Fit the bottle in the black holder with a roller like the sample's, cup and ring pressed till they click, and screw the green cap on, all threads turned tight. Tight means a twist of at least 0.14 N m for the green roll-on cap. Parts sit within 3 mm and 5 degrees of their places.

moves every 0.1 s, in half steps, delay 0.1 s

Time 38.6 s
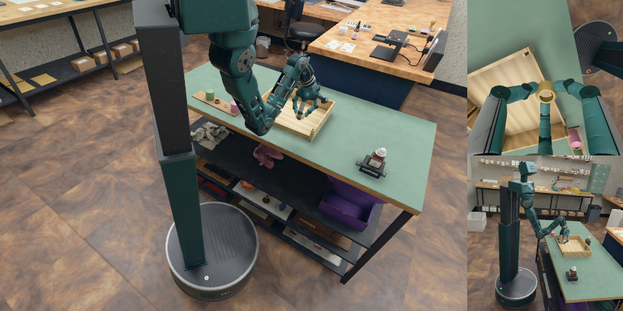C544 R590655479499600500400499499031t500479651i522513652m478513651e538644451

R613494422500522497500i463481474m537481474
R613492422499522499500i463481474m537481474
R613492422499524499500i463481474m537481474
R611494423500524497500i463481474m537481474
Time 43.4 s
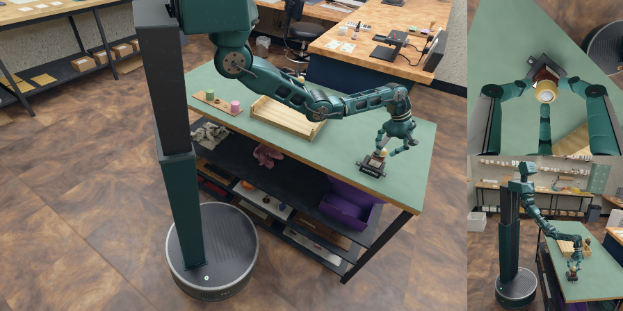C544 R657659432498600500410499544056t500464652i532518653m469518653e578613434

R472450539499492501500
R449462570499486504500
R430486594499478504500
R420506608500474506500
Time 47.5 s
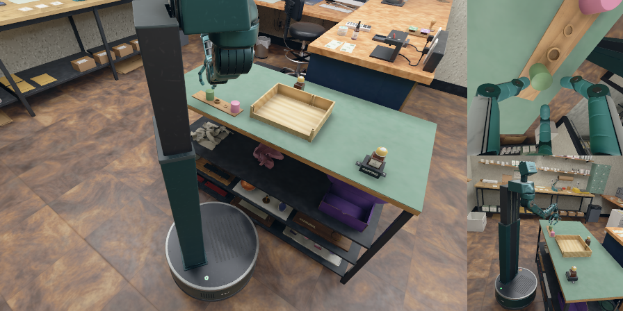C544 R478666561484596476448471420060t500462652i533519653m467519653e490618497

R500556500i499499500m501500500
R500556500t500505500i495497500m504497500
R500544500
R500526500i495497500m504497500
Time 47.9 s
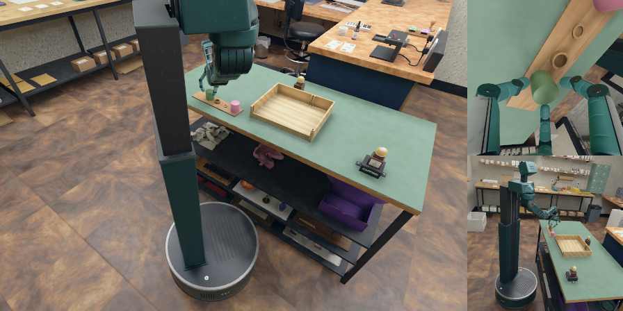C544 R477677561484595475448470420055t500464652i531518653m469518653e490619496

Rt500504500i495497500m504497500
Rt500504500i495497500m504497500
Rt500504500i499500500m501500500
Rt500504500
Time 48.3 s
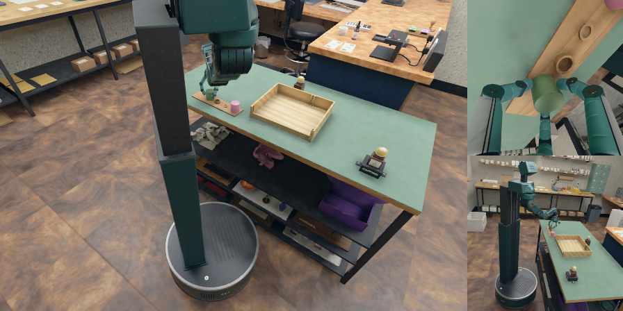C544 R477679561484596475448470420046t500469652i527515653m472516653e490619496

R500496500t500503499i494496498m506497498
R500486500t500507497i486492494m513493495e501488499
R500472500t500511495i481489491m519489492e501472499
R500460500t500512496e501462499
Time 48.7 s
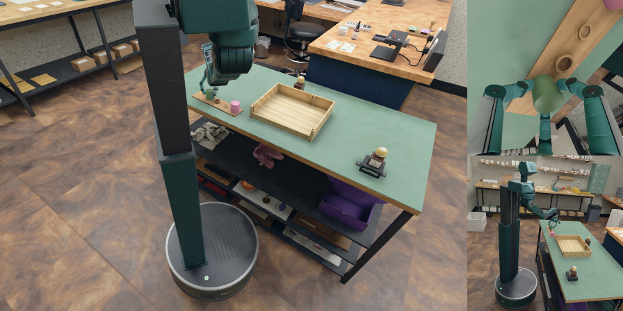C544 R477677561484596475448470420043t500471652i525515652m473516652e491616496

R501450499i482490493e501462499
R501452499e501462499
R500458500t500511496e500460500
R500464500e500460500
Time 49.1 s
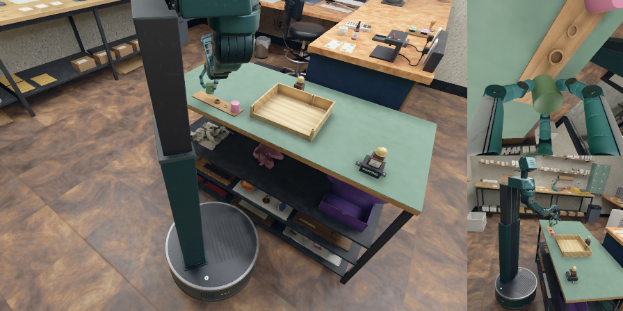C544 R478667561484596475448470420043t500471652i525515652m473516652e491608496

R500462500e500460500
R500460500e501460499
R500458500e500460500
R500462500e500462500
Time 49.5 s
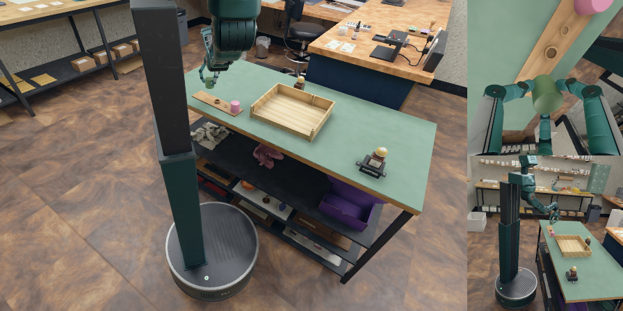C544 R478659561484596475448470420043t500471652i525515652m473516652e491599496

R500464500e501464499
R500464500e501464499
R500462500e501464499
R500464500e501464499
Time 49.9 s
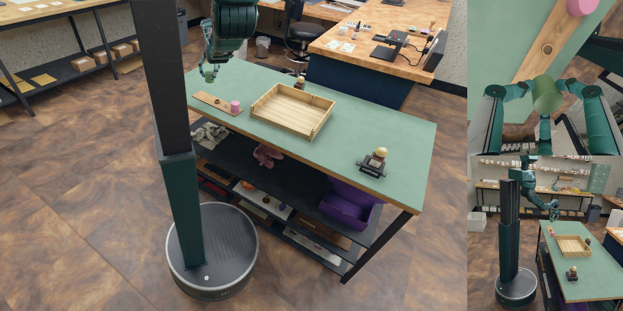C544 R478651561484596475448470420043t500471652i525515652m473516652e491591496

R500466500e501464499
R500472500e500464497
R500480500i482491492m518491493e500468497
Ri482491492m518491493e500482497
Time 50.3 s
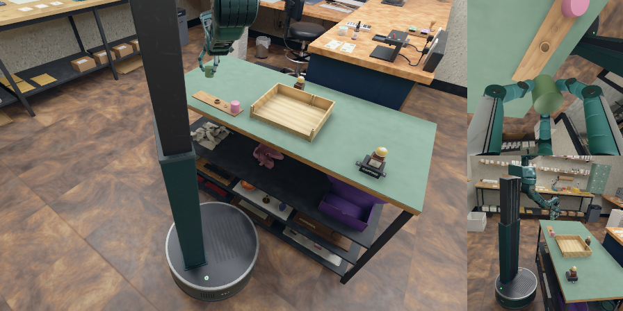C544 R478644561484596475448471420043t500471652i525515652m473516652e491584496

Ri482491492m518491493
Ri482491493m518491493
Ri482491493m518491493
Ri482491493m518491493
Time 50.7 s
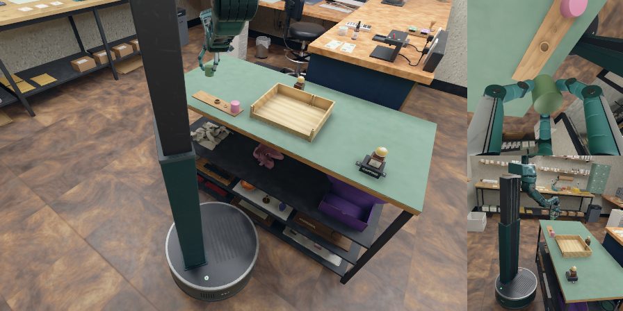C544 R478644561484596475448470420043t500471652i525515652m473516652e491583496

R506500497i482491492m518491493
R520500496i482491492m518491493
R541500494i482491492m518491493
R568500492i482492492m518491493
R592502489500498500500i482492493m518491493
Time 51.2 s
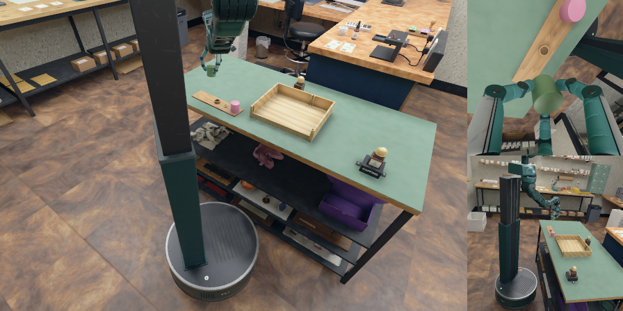C544 R483644560484596475448470420043t500471652i525514652m473516652e495587495

R613504487i482492493m518491493
R624504483500496500500i482492493m518491493
R628502482i482492493m518491494
R630504483i482492493m518491494
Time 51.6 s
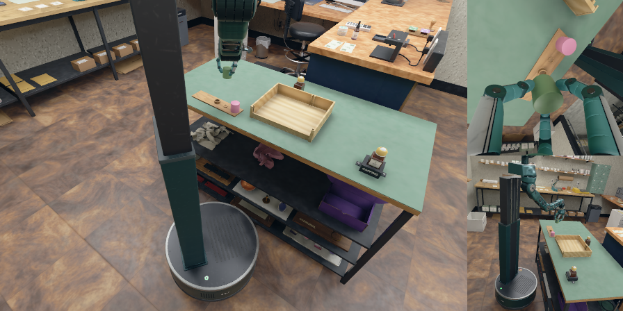C544 R508644557484596475450470419043t500471652i525514652m473516652e508591491

R628502485500498500500i482492492m518491493
R623504485499496499500i482492493m518491493
R608502486i482492493m518491493
R589502489i481492493m518491493
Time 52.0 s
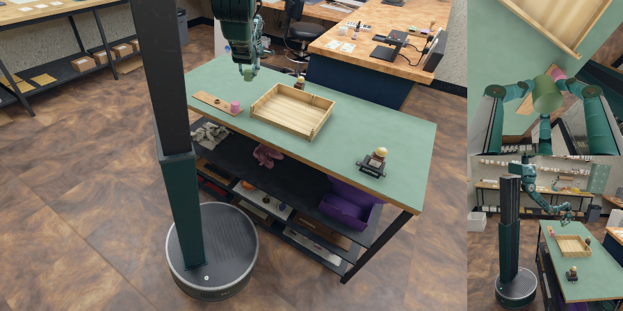C544 R535645554485595474451470418043t500471652i525514652m473516652e521590490

R562500492501498499500i481492493m518491493
R537500496i481492493m518492493
R515500498i481492493m518492493
Ri481492493m519492493
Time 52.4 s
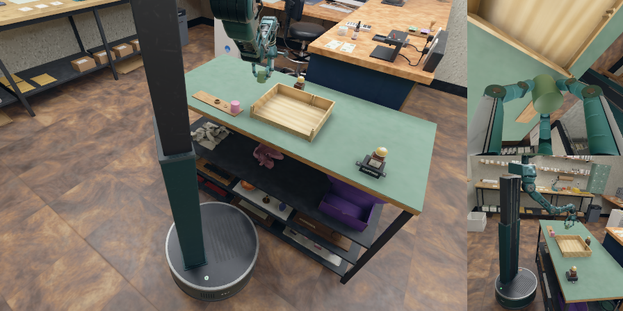C544 R547646552485596474452471418043t500471652i525515653m473516652e525589490

Ri481492493m519492493
Ri481492493m519492493
Ri481492492m519492492
Ri481492492m519492492
Ri481493492m519492492 B500500496
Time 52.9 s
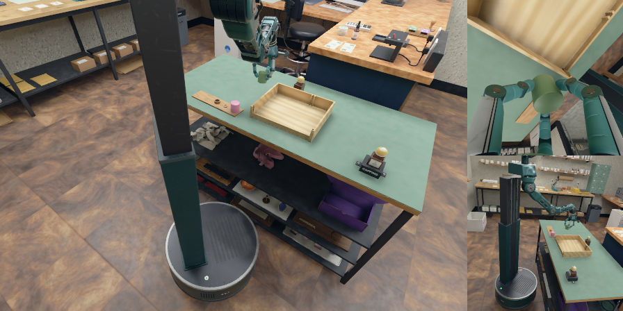C544 R547646552486596475452471418043t500471652i525515653m473516652e525589490

Ri481493492m518492493 B500500488
Ri481493492m518492493 B500500476
Ri481493492m518492493 B499500466
Ri481493492m518492493 B500500456
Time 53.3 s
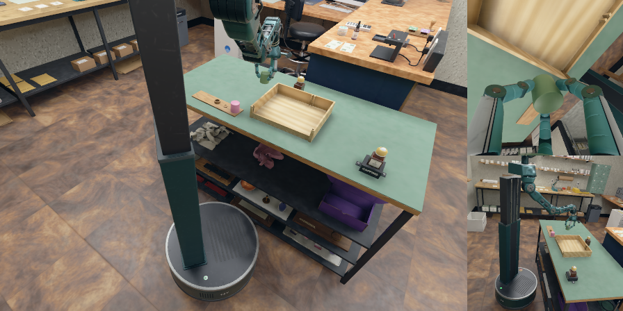C544 R552646550485596475448471420042t500471652i525515653m473515652e529589487

R503498497i481493492m518492493 B500500448
Ri481493492m518492493 B500500440
Ri481493492m518492493 B500500434
Ri481493492m518492493 B501500429
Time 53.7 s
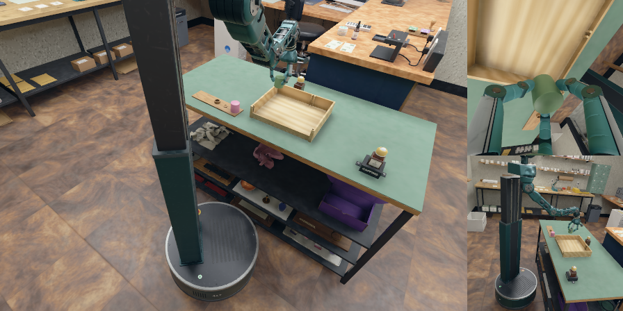C544 R572646537481596478436471429042t500471652i525514653m473515652e540589479

R501500499i481493492m518493493 B501500423
Ri481493492m518493493 B501500420
Ri481493492m518493493 B501500419
Ri481493492m518493493 B501500419
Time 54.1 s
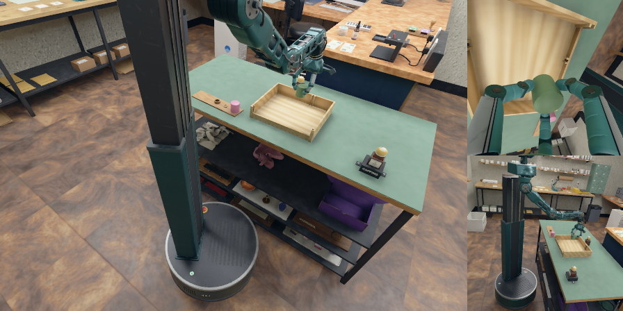C544 R596646514476596483421471446042t500471652i525514652m473516652e552589464

Ri481493492m518493493 B501500420
Ri481493492m518493493 B501500423
Ri481493492m518493493 B501500426
Ri481493492m518493493 B501501432
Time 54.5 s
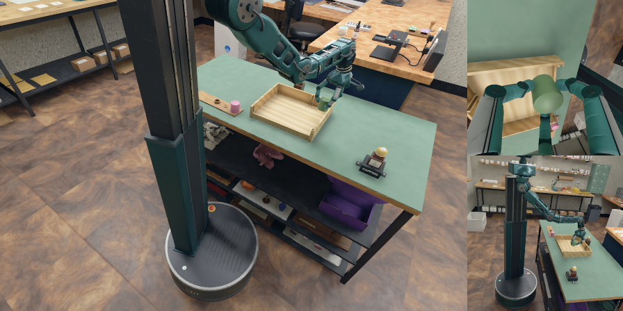C544 R615646485473596489411471466042t500471652i525514652m473516652e560589448

Ri481494492m519493493 B501501439
R499500501i481494492m519493493 B501501447
Ri481494492m519493493 B501501455
Ri481494493m518493493 B501501464
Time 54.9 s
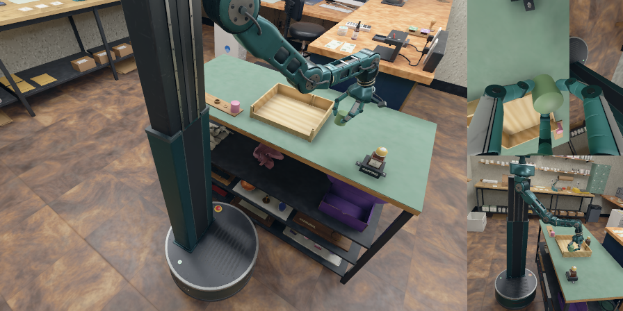C544 R624646459471596495406471483042t500471652i525515652m473516652e563589435

R499500501i481494493m519493493 B501501474
Ri481494493m519493493 B501501485
R499498504i481494493m519493493 B503501495
Ri481494493m519493493 B511501499
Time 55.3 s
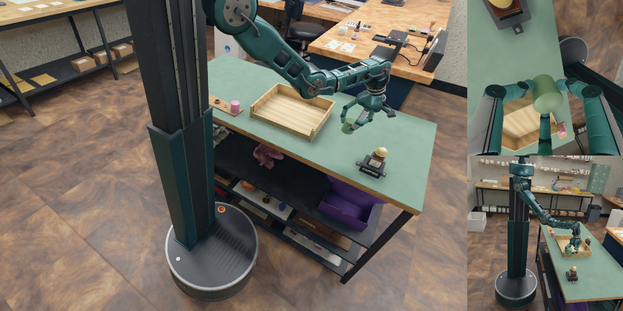C544 R626646452471596496405471488042t500471652i525515652m473515652e564589431

R501500501i481494493m519493493 B526501499
Ri481494493m519493493 B541500494
Ri481494493m519493493 B551500489
Ri481494493m519493493 B556499490
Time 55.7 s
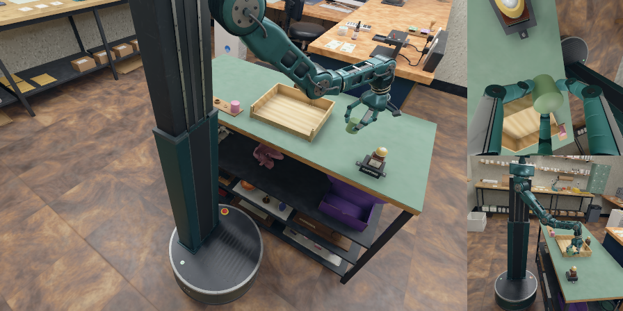C544 R635645448472596495405471487042t500471652i525515652m473515652e576589424

Ri481494493m519493493 B555499490
Ri481494493m519493493 B549499491
R492496506500500500500i481494493m519493493 B537499493
Ri481494493m519493493 B522499493
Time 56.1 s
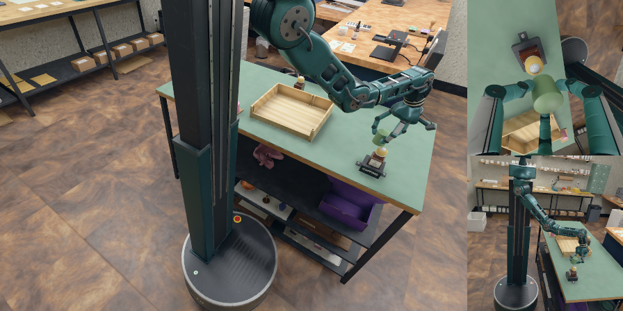C544 R655646433471596496405470487043t500471652i525515652m473515652e594589411

Ri481494493m519493493
Ri481494493m519493493
Ri481494493m519493493
Ri481494493m519493493
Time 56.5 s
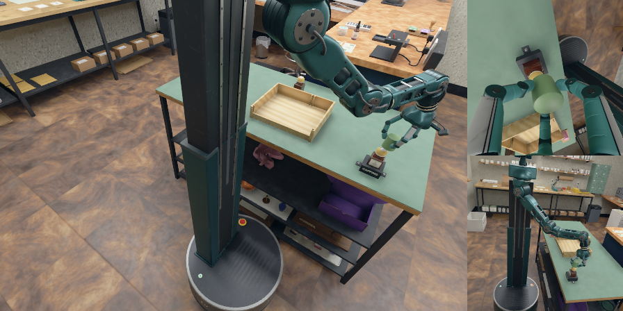C544 R658646429471596497405470489043t500471652i525515652m473515652e595589409

Ri481494493m519493493
Ri481494493m519493493
Ri481494493m519493493
Ri481494493m519493493
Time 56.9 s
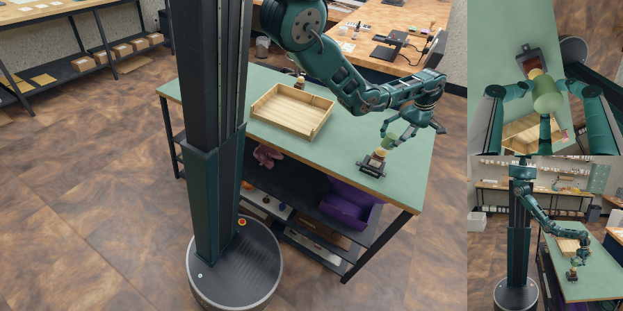C544 R658646430471596496405470489043t500471652i525515652m473515652e595589409

Ri481494493m519493493
Ri481494493m519493493
R500502503i481494493m519493493 B500500500
R498506509501500496500i481494493m519493493
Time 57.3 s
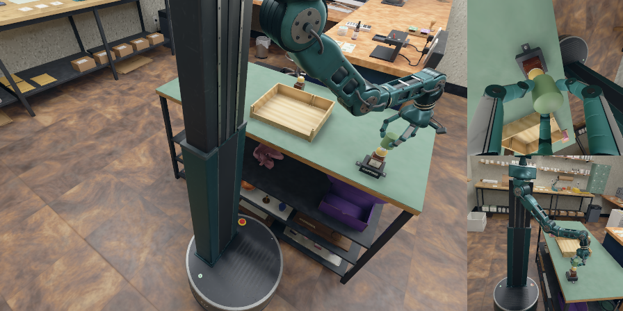C544 R657645431471596496405471488043t500471652i525515652m473515652e595589410

R496512513501498493500i481494493m519493493
R496518510500498494500i481494493m519493493
R496520504i481494493m519494493
R499522501i481494493m519494493
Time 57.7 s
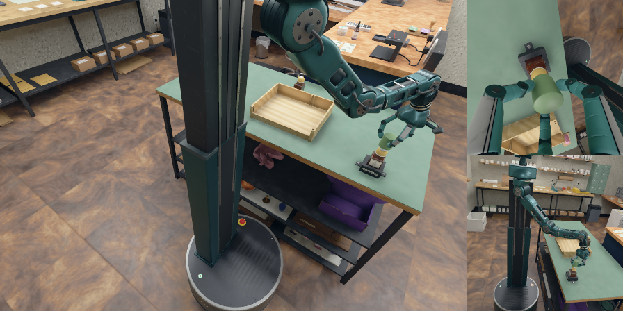C544 R657649433474597496404474488043t500471652i525515652m473516652e593591410

R500524500i481494493m519494493
R501524499i481494493m519493493
R500522500i481494493m519494493
R500522500501500499500i481494493m519494493
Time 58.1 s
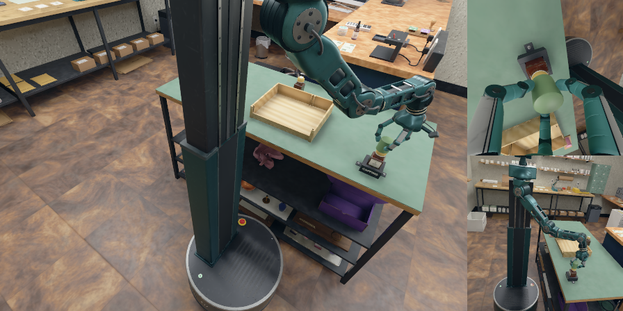C544 R657654433474597496404474488043t500471652i525515652m473515652e593591410

R497522500i481495493m519494493
R499518499i481495493m519493493
R500514500i481495493m519494493
R500514500i481495493m519494493
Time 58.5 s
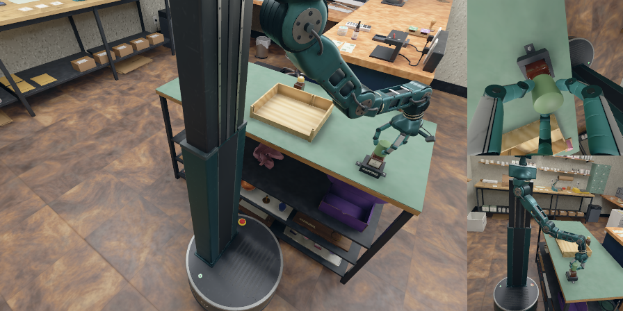C544 R657658433475597497404474487043t500471652i525515652m473515652e593591410

R500512500i481495493m519494493
Ri481495493m519494493
Ri481495493m520493493
Ri481495493m520494493
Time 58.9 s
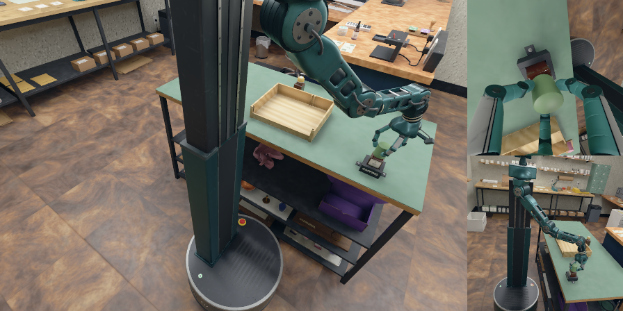C544 R657659432475597497404474487042t500471652i525515652m473515652e593591410

Ri481495493m519494493
R500502500500510500500i481495493m519494493
R499502499500534500500i481495493m520494493
R499502499500562500500i481495493m520493493
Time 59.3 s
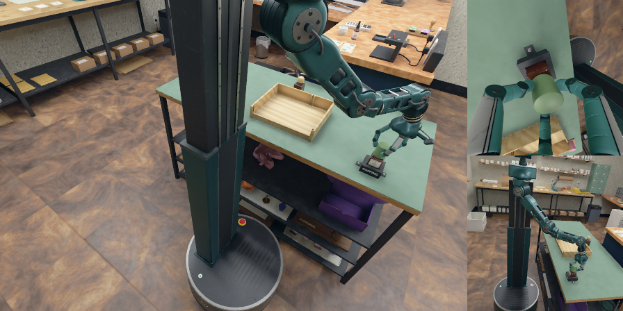C544 R657659432474597500403474498042t500471652i525515652m473515652e593591410

R497502497500590500500i480495493m520494493
R497502497499606501500i481495493m520494493
R497502497499614501500i481495493m519494493
R496502499500614500500i481495493m520494493
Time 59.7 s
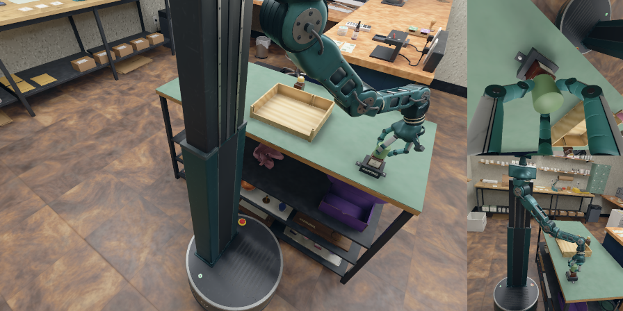C544 R657660432480597517427474563042t500471652i525515652m473515652e594589411

R496502499500616500500i480495493m519494493
R494502500499616501500i480495493m520494493
R494502500499614501500i481495493m520494493
R496502502499614501500i480495493m519494493
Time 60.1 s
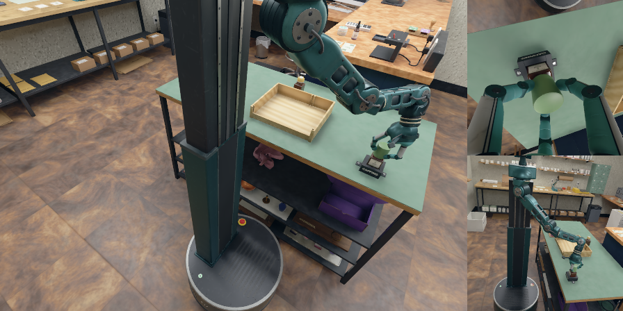C544 R656660432500597526498474597042t500471652i525515652m473515652e595588411

R496502504500614500500i481495493m520494493
R496502504500614500500i481495493m520494493
R497502503501614501500i480495493m519494493
R499502504501616501500i480495493m519494493
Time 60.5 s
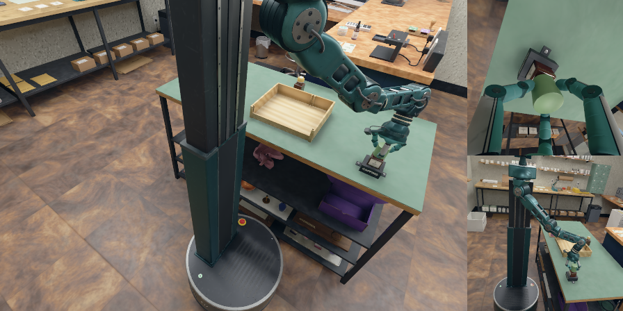C544 R656660432520596518570474566042t500471652i525515652m473515652e596586412

R500502506501616501500i481495493m520494493
R500502506501614501500i481495493m520494493
R502502504501614501500i480495493m519494493
R502502504503614500500i480495493m519494493
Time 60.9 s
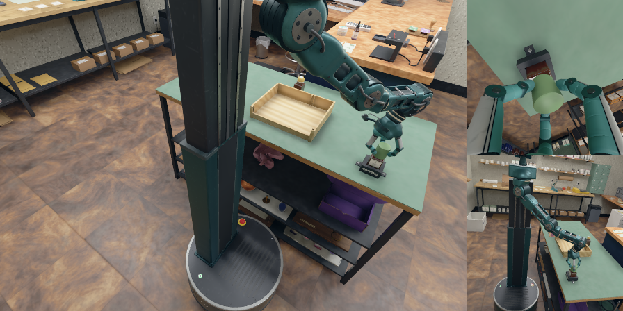C544 R656660433526597497596474491042t500471652i525515652m473515652e597585411

R503502503501614499500i480495493m519494493
R503502503500616500500i480495493m519494493
R503502503501616501500t500510496i481495493m520494493
R504502501503614500500i480495493m519494493
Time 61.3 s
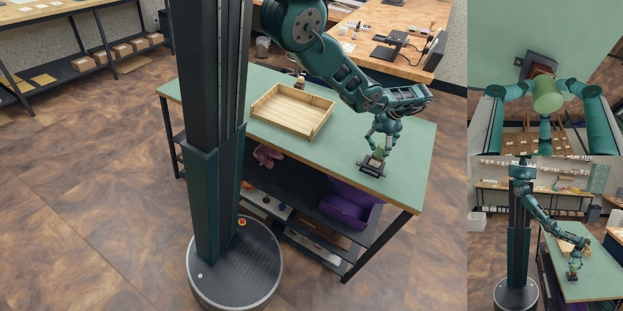C544 R656660433515596479557474422042t500471652i525515652m473515652e596587410

R504502501501614499500i481495493m520494493
R503502500500614500500i480495493m520494493
R504502498500614500500i480495493m520494493
R503502497500614500500i480495493m520494492
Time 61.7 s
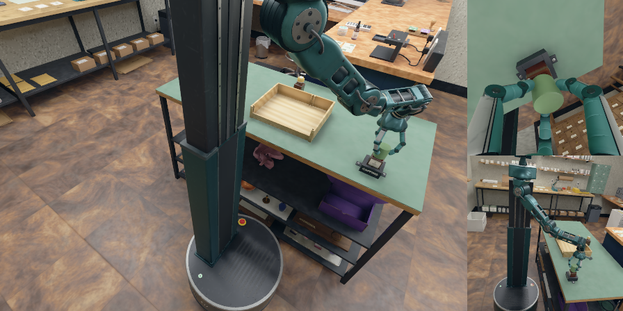C544 R657660433494597475479474406042t500471652i525515652m473515652e595589410

R503502497499614499500i481495493m520494493
R500502497499602499500t500506498i488497497m512497497
R500502497501576499500t500501500i498499500m502499500
R499502499500546500500t500499500i501500500m499500500
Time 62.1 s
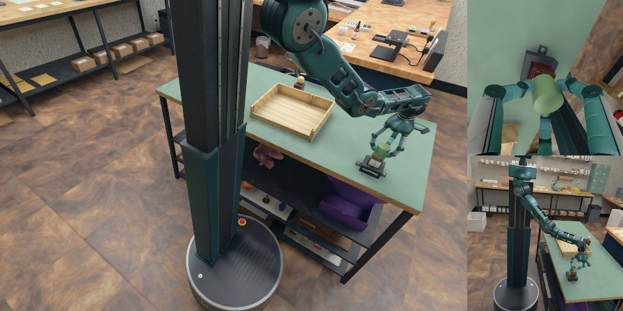C544 R657660433479597485422475442044t500471652i526515653m473516653e593590410

R499502499499520499500t500498500i501501500m499501500
Rt500498500i501501500m498501500
Rt500498500i501501500m498501500
Rt500497500i502501500m498501500
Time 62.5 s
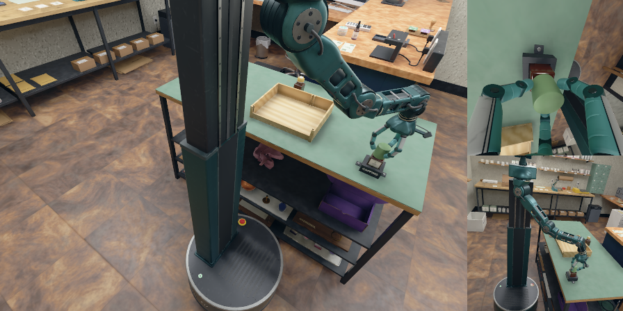C544 R657661433479597487417475450049t500468652i528516653m471517653e593591410

Rt500498500i502501499
R500498500499498501500
R500500500499480501500t500499500i502501500
R500500503497454503500
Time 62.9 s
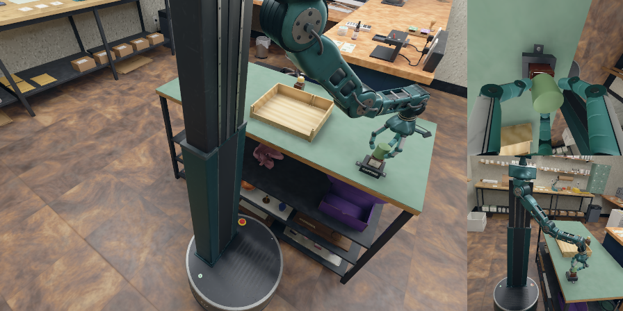C544 R657661433479596484423474442053t500466652i530517652m470517653e593590410

R496500502496424504500t500498500
R496498502496400504500m499500500
R496500502499388501500
R496500502500386500500
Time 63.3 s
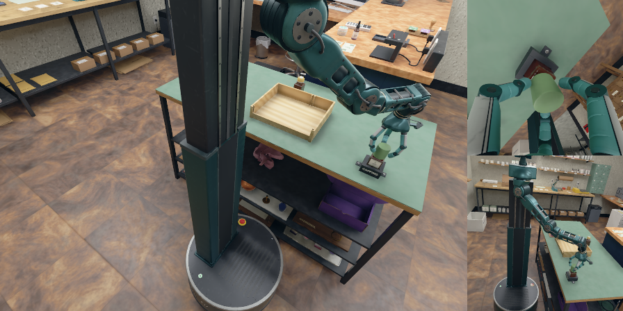C544 R656660433492596472472470409054t500464652i531518653m469518653e595588411

R496500499500386500500
R496500499500386500500
R497500497501386501500
R499500499499386501500
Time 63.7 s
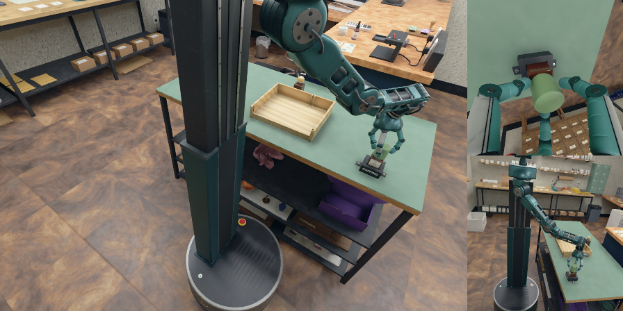C544 R656661433516596475550471419055t500464652i531518653m469518653e594589411

R500498497499386501500
R497500497500386500500
R498500496500386500500
R498500496500386500500
